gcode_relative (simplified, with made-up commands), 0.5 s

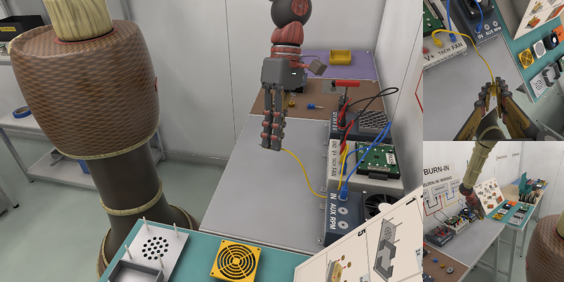R 497 -387 130, -20 -37 -90, -72 -57 40, 11. Base. Camera 351 -932 541, 1 81 -58, 99 -8 -10

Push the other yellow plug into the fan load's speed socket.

G91 G1 X25.0 Y-64.6 Z15.6 A-37.6 B-6.9 C10.5 S0.0
